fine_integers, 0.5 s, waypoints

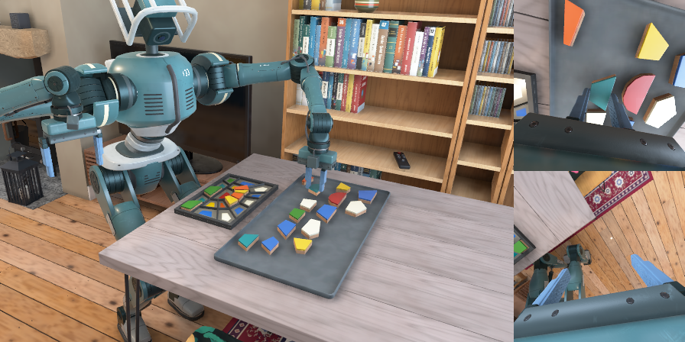R 260 -362 208, 0 0 -100, 0 -100 0, 110. L 496 285 44, 0 0 -100, 95 32 0, 34. Base. Camera 1280 -700 621, -67 63 -39, 67 74 2
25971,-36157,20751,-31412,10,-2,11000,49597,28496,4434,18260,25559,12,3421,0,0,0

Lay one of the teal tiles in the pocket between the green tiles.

25991,-36183,20755,-31411,8,-1,11000,44643,21584,6290,26306,17171,115,2432,-22,15,1
